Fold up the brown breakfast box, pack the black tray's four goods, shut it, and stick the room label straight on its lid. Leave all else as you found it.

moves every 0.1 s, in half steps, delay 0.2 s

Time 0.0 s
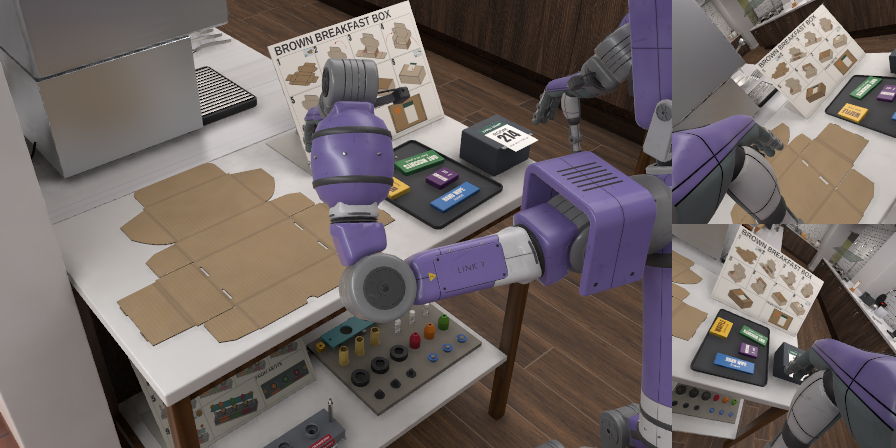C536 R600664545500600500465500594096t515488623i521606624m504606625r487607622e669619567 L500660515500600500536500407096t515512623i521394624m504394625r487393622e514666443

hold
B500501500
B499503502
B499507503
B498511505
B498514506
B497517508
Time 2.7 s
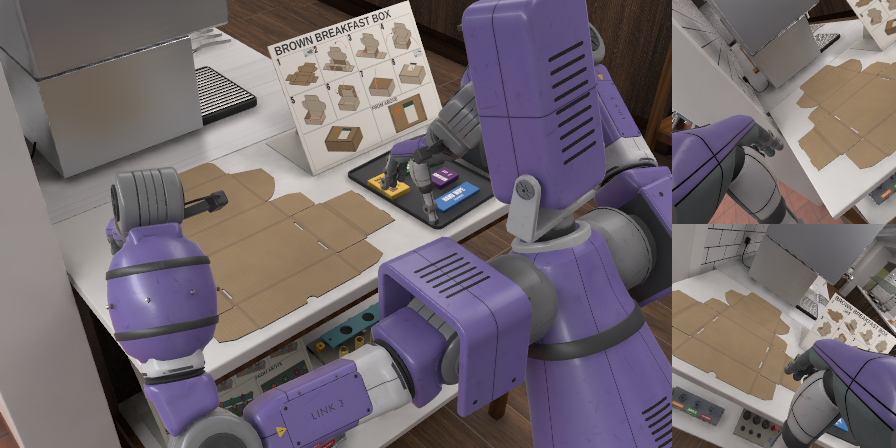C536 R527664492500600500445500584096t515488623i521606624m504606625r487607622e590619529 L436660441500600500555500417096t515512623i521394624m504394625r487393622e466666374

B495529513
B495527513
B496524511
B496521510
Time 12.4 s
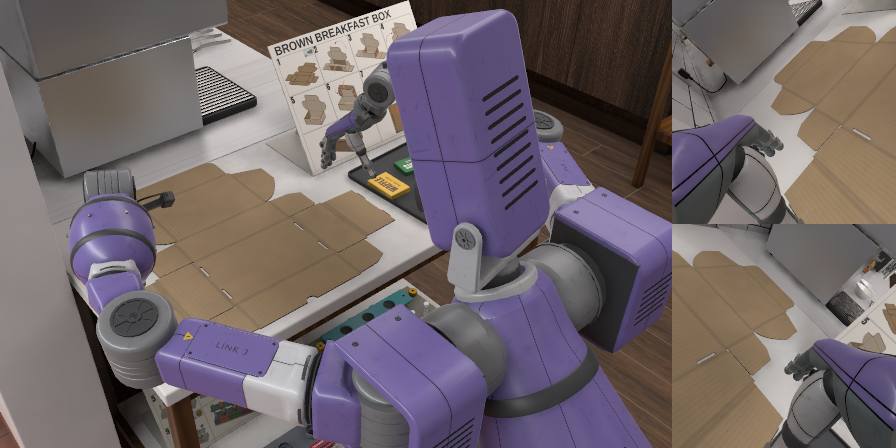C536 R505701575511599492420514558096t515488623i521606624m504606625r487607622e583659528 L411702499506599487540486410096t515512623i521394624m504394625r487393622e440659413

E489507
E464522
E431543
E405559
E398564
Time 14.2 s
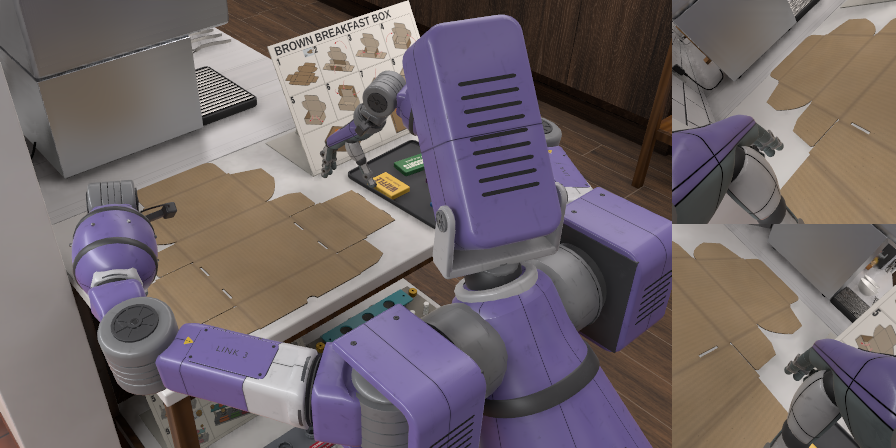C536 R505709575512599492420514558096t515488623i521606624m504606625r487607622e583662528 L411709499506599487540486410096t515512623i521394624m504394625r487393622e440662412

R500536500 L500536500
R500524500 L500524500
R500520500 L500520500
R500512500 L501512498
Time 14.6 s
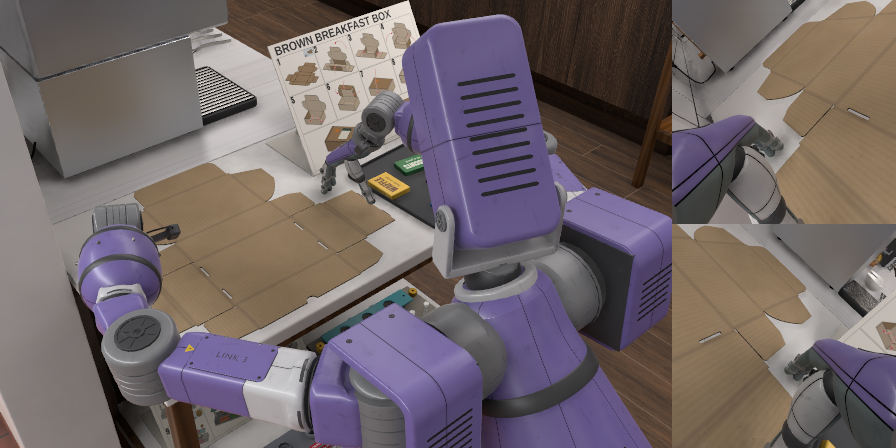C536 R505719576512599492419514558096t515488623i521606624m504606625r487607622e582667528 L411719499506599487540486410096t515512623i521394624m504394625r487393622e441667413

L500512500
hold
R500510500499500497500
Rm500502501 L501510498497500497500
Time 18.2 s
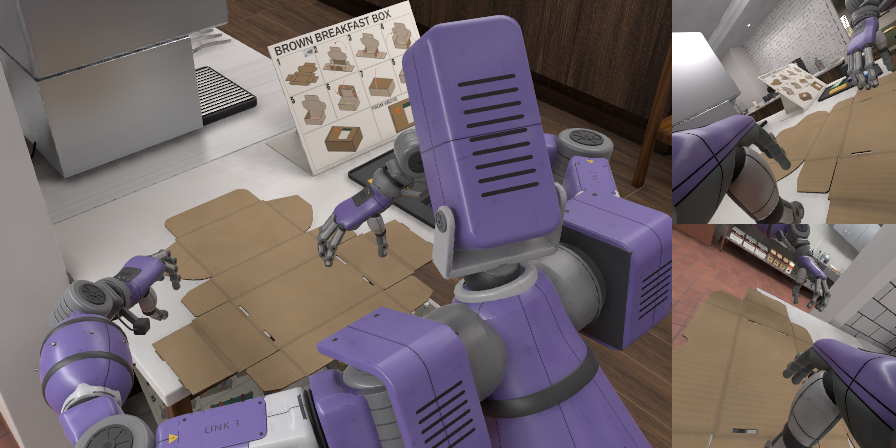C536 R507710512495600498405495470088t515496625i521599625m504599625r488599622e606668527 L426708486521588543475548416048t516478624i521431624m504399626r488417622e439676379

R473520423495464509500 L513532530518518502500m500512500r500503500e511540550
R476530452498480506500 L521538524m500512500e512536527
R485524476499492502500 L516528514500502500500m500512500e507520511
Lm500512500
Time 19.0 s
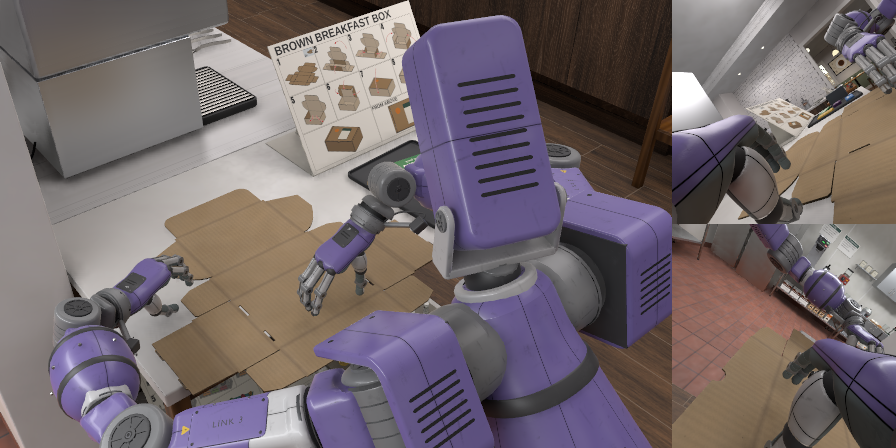C536 R499716492489599492421486440088t515496625i521598625m504599625r488599622e594675527 L429715494531579554461562431034t515475623i521430625m504421625r488425622e442688393

R499508502 Lt499517504m499503501
R496518505
R494524506 L503504505
R496522505 L506510515
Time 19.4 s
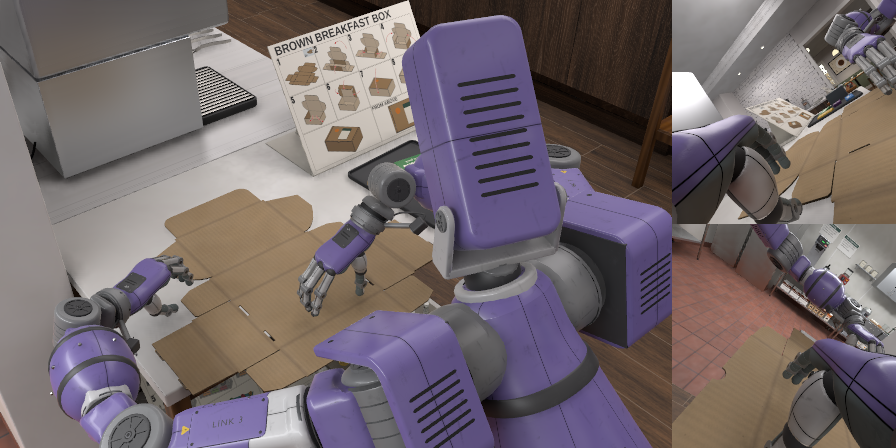C536 R499717492489599492421486440088t515496625i521598625m504599625r488599622e594675527 L429715494530579554461562431039t515480624i521426625m504425625r488425622e442688393

R499516502 L508514515
R500516500t499500500 L507510511
L508506509500498500500
L511504510
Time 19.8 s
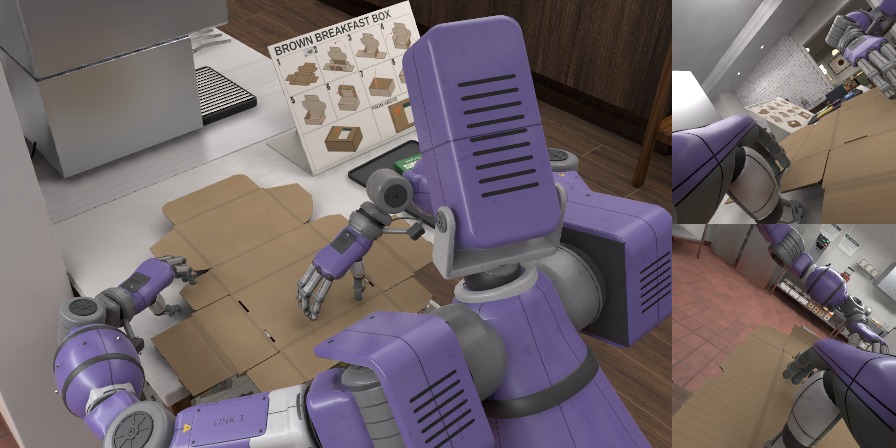C536 R499720493489599493421487440088t516495625i521598625m504599625r488599622e594677527 L430717496530579554461562431040t515481624i521426625m504426625r488425622e442689394

L516502514m501499500
R501510503t498501500 L521500518
L525498521
L526494523
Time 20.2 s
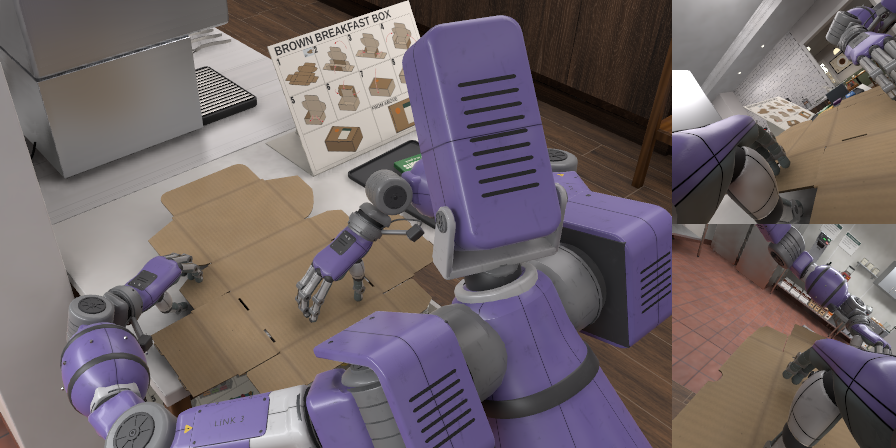C536 R498720493489599493421487441089t516495624i521598625m504599625r488599622e593677527 L433717499530579554462562431040t515480624i521426625m504426625r488425622e443690395

R501500503e502492501 L519492519
R501482503e504488501 L509496509
R496472511497500501500e497488501 Lm499501500
R488476530501498496500 Lt500499500
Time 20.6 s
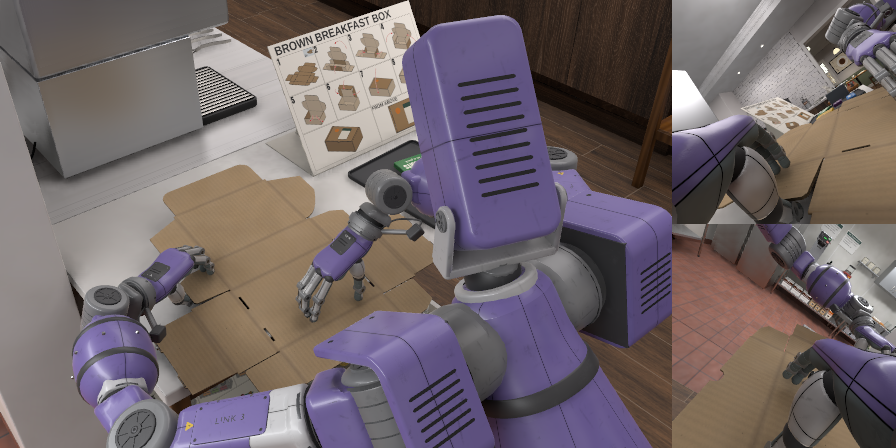C536 R499720493490599493421488441088t515495624i521598625m504599625r488599622e593676527 L437716503530579554462562431042t515482625i521426625m504425625r488425622e443690396

R478488547504498495500t501500500
R472498558506500494500 L500500500t500499500
R470502564507500492500
R472502566508500490500
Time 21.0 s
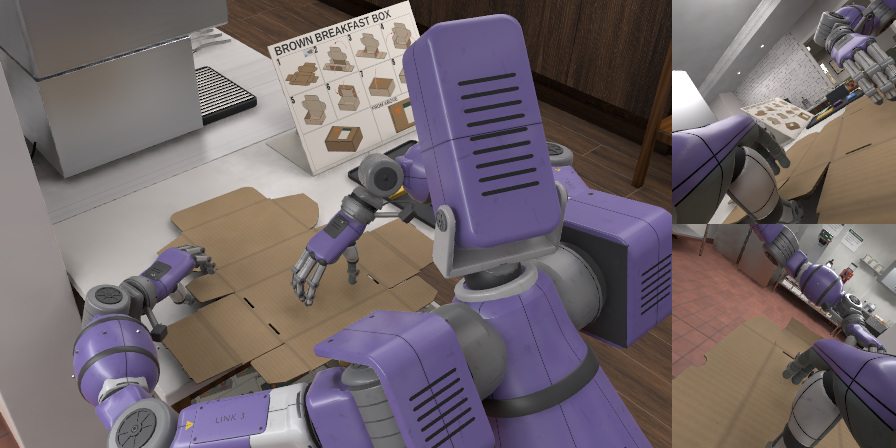C536 R496716500492600494421490440088t514495624i521598625m504599625r488599622e591674527 L438716503530579554462562431041t515481625i521426625m504426625r488425622e443690396

R478510552 Lt500499499
R489522526503502497500
R497528508e498504499 Lt500499500
R500522500 Lt500499500
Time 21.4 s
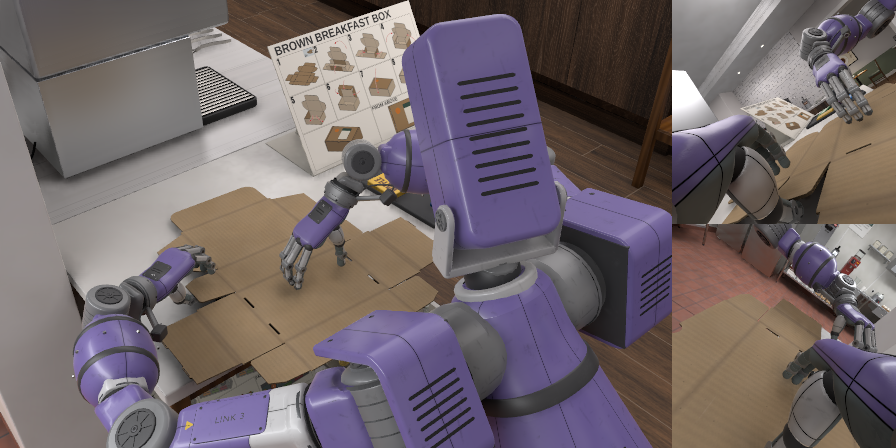C536 R491718512498600498420497440088t515495624i521598625m504599625r488599622e583674527 L438716503530579554462562431040t515481624i521426625m504426625r488425622e443690396

R500516500
R500516500m499499500
R502516501 L499502502499504502500t500499500
L499504502497510501500
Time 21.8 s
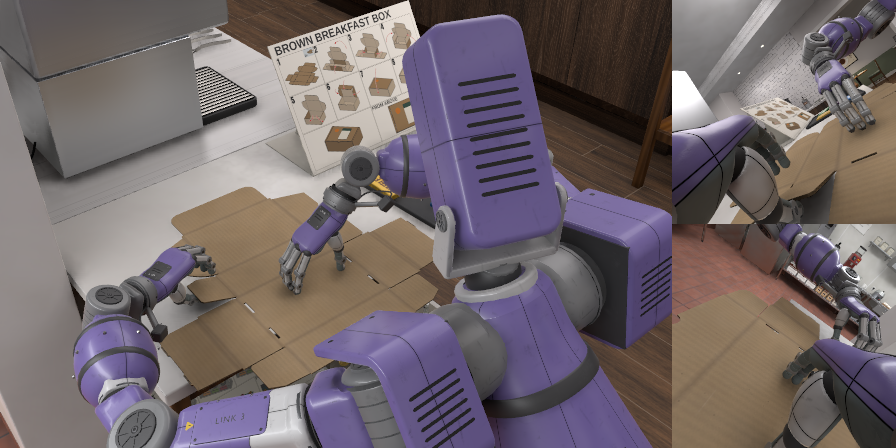C536 R490721512498600499420498440089t515494624i521598625m505599625r488599622e582674527 L438716503530579554462562431040t515481624i521426625m504426625r488425622e443690396

L503494505495514503500
Rt501502501 L509474509492514504500
Rt501503501 L518460516492516504500
L527460522494518504500
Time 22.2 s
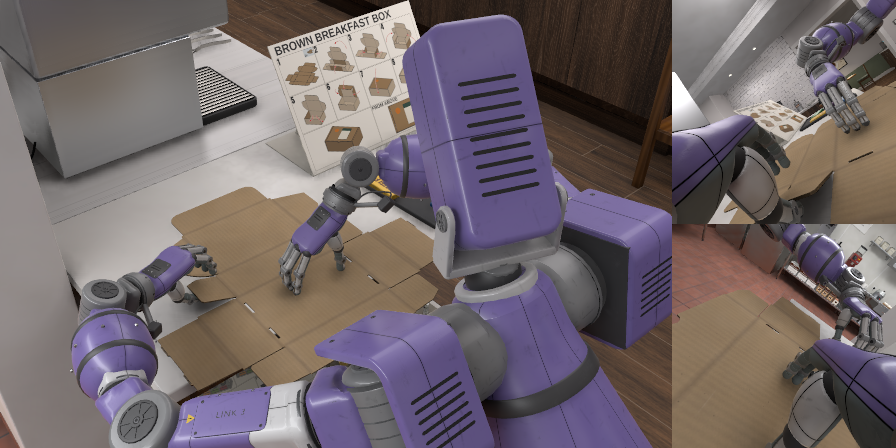C536 R490721512498600499420498440090t515494624i521598625m504598625r488599622e582674527 L438715503533580550456560433040t515481624i521426625m504426625r488425622e443689399

L534466526494518504500
L538474532494518506500e503472543
L541486535492514506500
Rt501504500 L545496536494510504500
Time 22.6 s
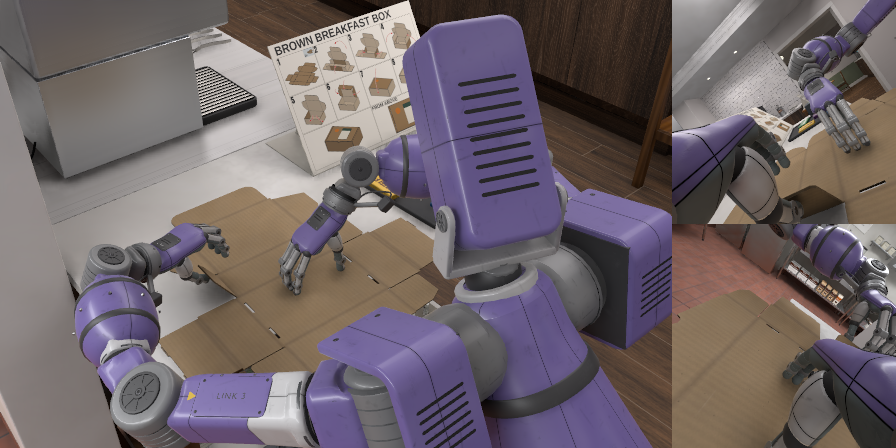C536 R490721512498600499420498440089t515494624i521598625m504599625r488599622e582674527 L445707507536583542446555436040t515481624i521426625m504426625r488425622e443684407

L543510535494506504500
L541520535494502504500
Rt501504501m499499501 L535530533494500504500
L531540527497500503500
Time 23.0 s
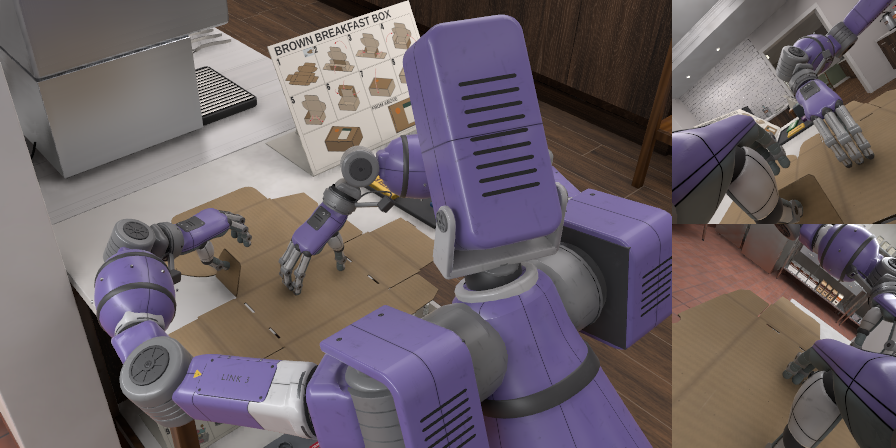C536 R490721512498600499420498440089t515494624i521598625m504599625r488599622e582674527 L454707514535587536440550438040t515480624i521426625m504426625r488425622e444681415

L523542520t500500501
Rt501505501 L515538513
L506528508
Rm499498501
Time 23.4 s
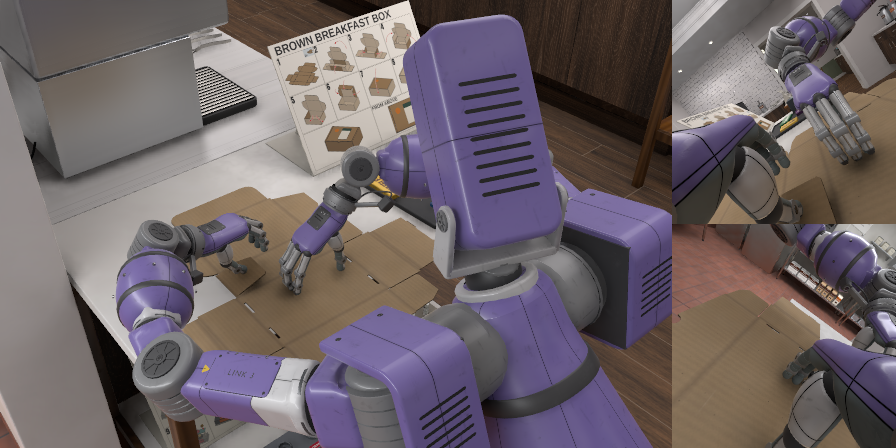C536 R490721512498600499420498440089t515494624i521598625m504599625r488599622e582674527 L460715519533588534438548437040t515480625i521426625m504426625r488425622e447684420

L498504499e495494496
Rm500498501 L491488495t500503500
R501516503t502506502 L481470487
L471458480503498497500t500503500
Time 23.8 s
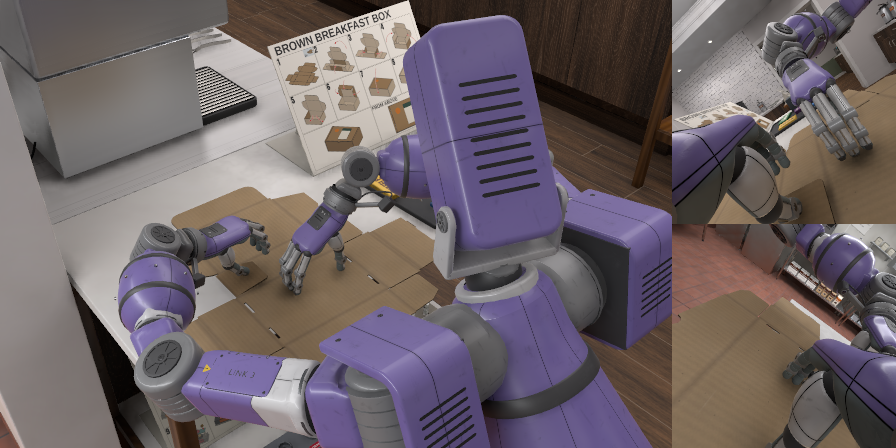C536 R490721512498600499420498440089t515494624i521598625m504599625r488599622e582674527 L460716519533588534438547437037t515478625i521426625m504426625r488425622e447684420

L463462471506496496500t500502500
L454478466506494494500
Rt500505501i500498500m500499500 L453488465506494494500t500500499
Rt500510502i500494501m500497500 L458494469504494495500t500499500
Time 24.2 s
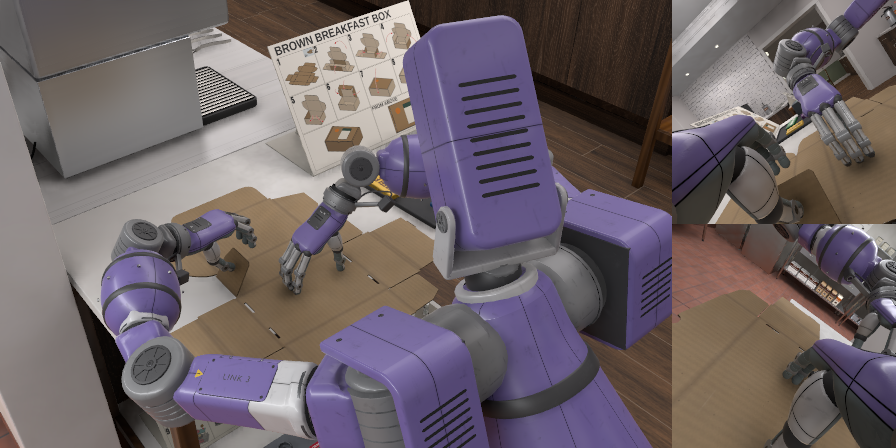C536 R490721512498600499420498440089t515495625i521598625m504599626r488599622e582674527 L453708514534587537441550437041t515481625i521426625m504426625r488425622e444682416

Rt500517502i500491501m500495500 L472496478503496497500
Rt500516502 L486498491
Ri500497500
Rt500512501i500499500m500498500
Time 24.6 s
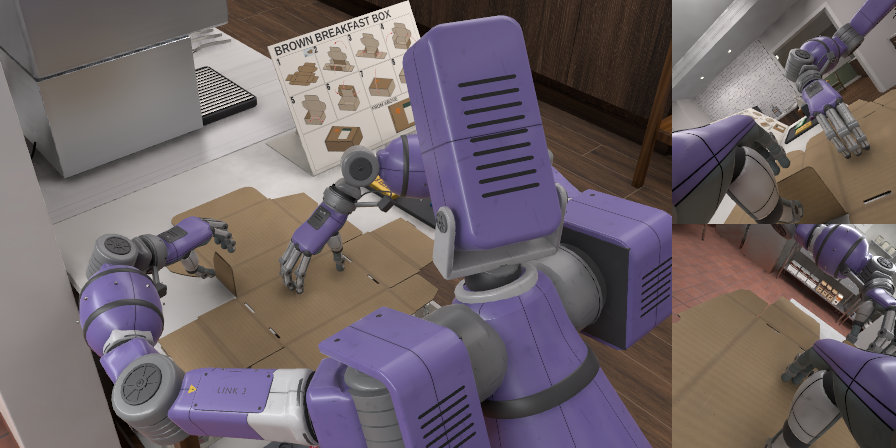C536 R490721513498600499420498440084t515496625i521592626m504598625r488599622e582674527 L446706508535584541445554437040t515481625i521426625m504426625r488425622e443683409

Rt500508500i500502500m500499500
Rt500506500i500503500m499500500
Rt500504500i500504500
Rt500503500i500505499m500501500 L497504503
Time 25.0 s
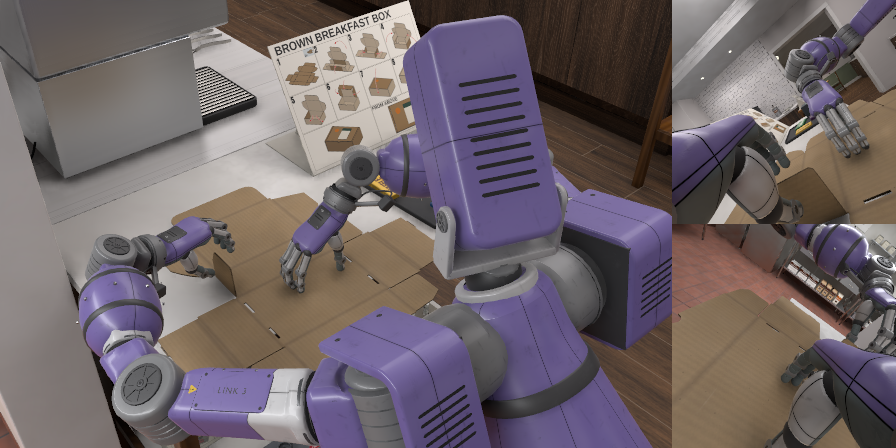C536 R491721513498600499420498440082t515497625i521591626m504596625r488599622e582674527 L446706508535584541445554437040t515480625i521426625m504426625r488425622e443683409

hold
Rt500503501i500502500 L499502502
Rt500502501
Ri500501500
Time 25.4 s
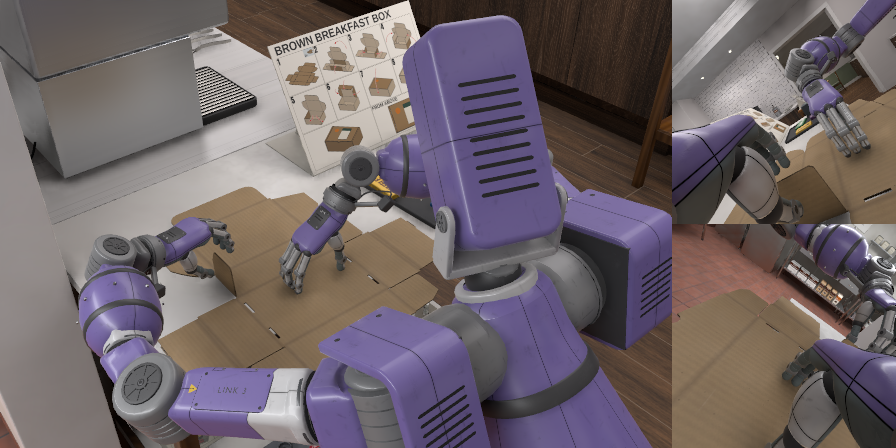C536 R490721513498600499420498440086t515495624i521596625m504595625r488599622e582674527 L445707508535584541445554437040t515480625i521426625m504426625r488425622e443683409

L499500496
Rm500503501 L506490470e490492461
L514482439e482488427
L523488411501504496500
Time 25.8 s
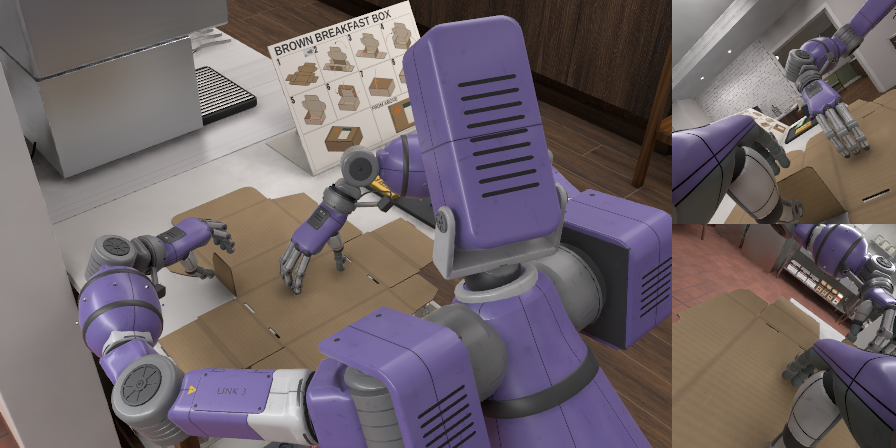C536 R490721513498600499420498440086t515495624i521597626m504595625r488599622e582674527 L446706507535584541445554437040t515480625i521426625m504426625r488425622e443683409

L532500397504510495500
Rt500501500m500503500 L540510393504514493500
L544518394507514492500e508500401
L544522394507516492500e513492405
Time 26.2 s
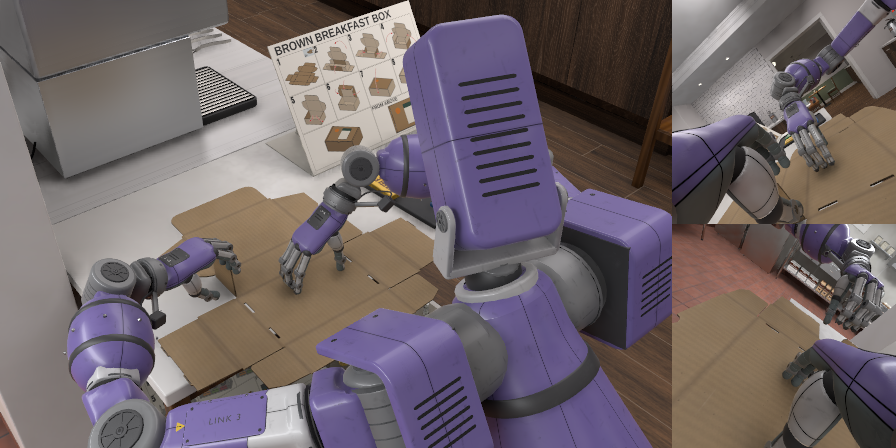C536 R490721513498600499420498440086t515495624i521597626m504595625r488599622e582674527 L452704488538583541443556440040t515480625i521426625m504426625r488425622e440682390

L544526393504516493500e518488409
L544538401504512495500e520480414
L542556411501506496500
L537564441
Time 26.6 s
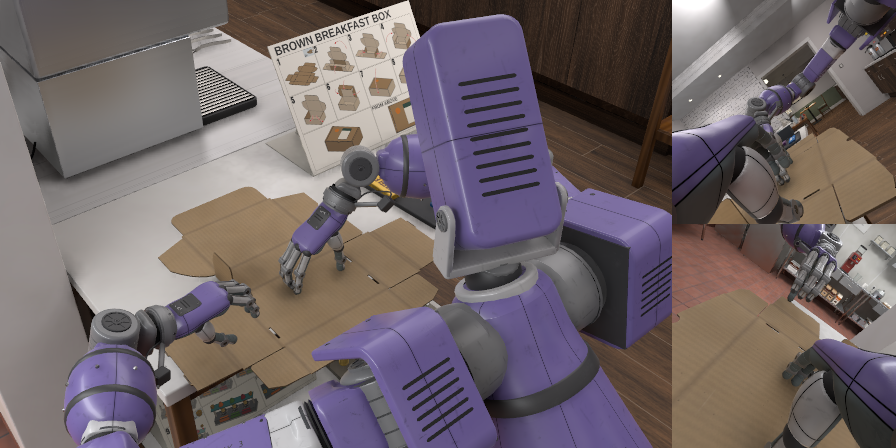C536 R490721513498600499420498440087t515495624i521597626m504595625r488599622e582674527 L462709465546579540440561448040t515480625i521426625m504426625r488425622e443681369

L532560473
L535540503
L539512523
L535482528497500501500
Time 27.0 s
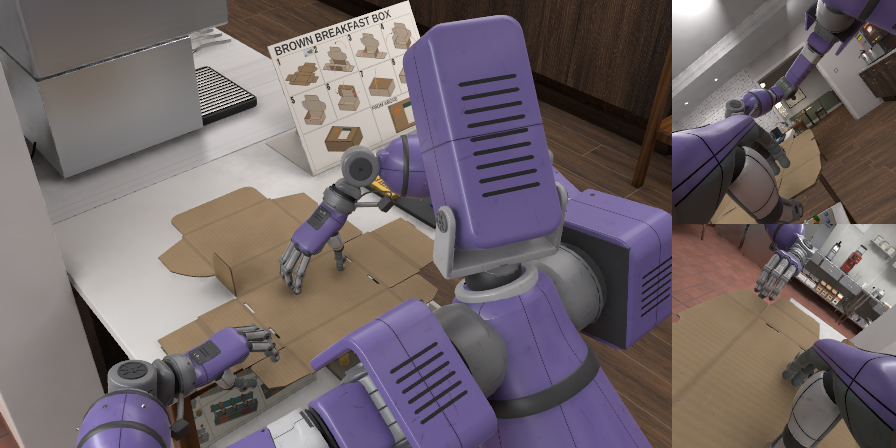C536 R490721513498600499420498440087t515495624i521597626m504596625r488599622e582674527 L469721455547579540440562449040t515480625i521426625m504426625r488425622e446679358

L526460523497500503500t500502500i500498500m500498500r500498500
L520452517497500503500
L520454517497500503500t500502499i500497500m500497500r500497500
L523458520497500503500
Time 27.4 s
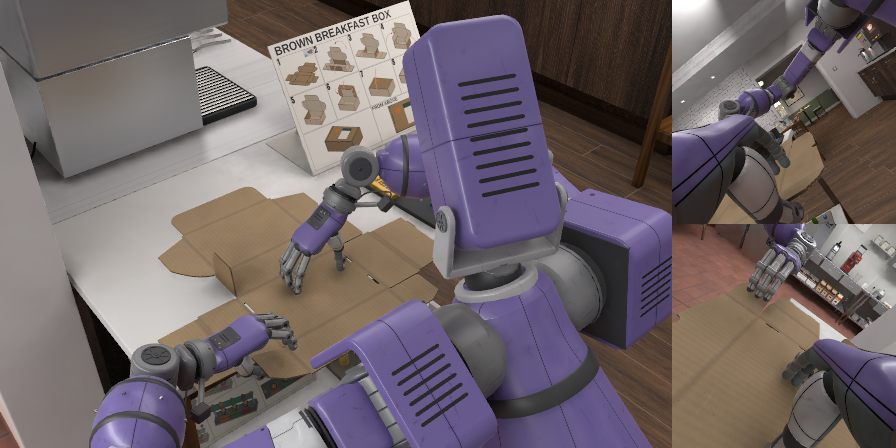C536 R490721513498600499420498440087t515495624i521597626m504595625r488599622e582674527 L476716460546580539439560448043t515483625i521425625m503425625r488424622e446680360

L530460525497500503500t500502499i500498500m501497500r500497500e490490518
L536466531499500504500t501501500i500498500
L539476534499500504500t501501500i500497500m500497500r500497500
L543486535497500503500
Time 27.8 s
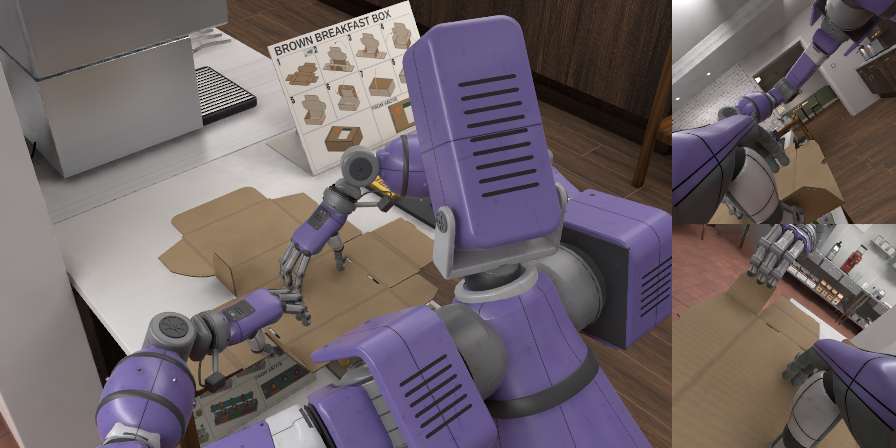C536 R490721513498600499420498440087t515495624i521597626m504595625r488599622e582674527 L482708464544582537437557447051t514488624i521422625m504422625r487421622e444678362

L545496536497500503500t500501500i500497500m500497500r500497500
L543508535
L541520535497500501500t500501500i500497500m500497500r500497500
L538532532r500497500
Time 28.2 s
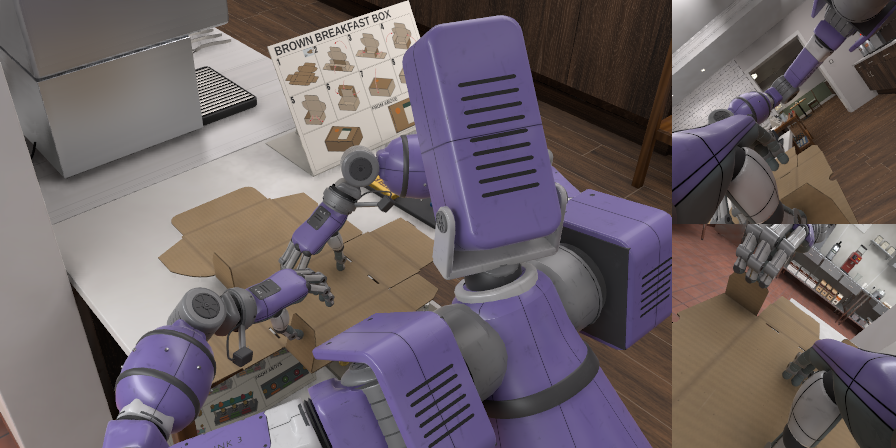C536 R490721513498600499420498440087t515495624i521597626m504595625r488599622e582674527 L491705471542584535436554446057t515491624i521419625m504419625r487418622e442680370

L531538527499500502500t500500501i500497500m500497500r500497500
L521538518
L513532513503500499500t500501500i500498500m500498500r500498500e503512509
L504520506
